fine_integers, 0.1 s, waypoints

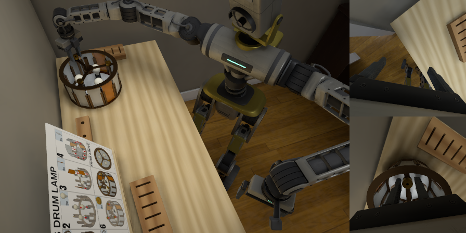R 276 -727 160, 0 0 -100, -100 -6 0, 35. L 460 280 242, 0 0 -100, 13 -99 1, 110. Base. Camera 785 169 969, -50 -30 -81, -56 83 4
27581,-72703,16045,-22811,21572,14,3522,46019,27995,24224,31295,2116,25,11000,0,0,0

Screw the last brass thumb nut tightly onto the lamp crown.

27583,-72643,15989,-24822,19224,15,3522,46001,27991,24244,31295,2116,25,11000,-3,2,2
